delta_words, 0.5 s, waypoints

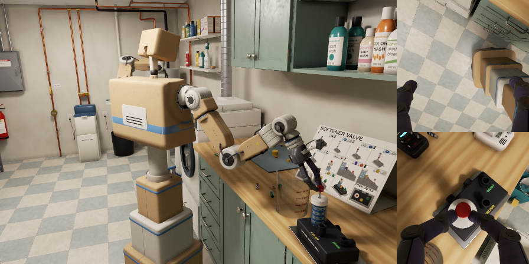R 393 449 930, 42 84 -35, -65 0 -76, 13, tips 0 -15 146, 0 15 146. L -249 366 1967, 0 100 0, 74 0 -68, 126, tips 0 75 146, 0 -74 147. Base. Camera 642, -1 26 97, 100 2 0

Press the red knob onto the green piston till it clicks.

R down 7 ccw 1 close 13t500506497i500492497 L right 0 tipaway 0 B500500500
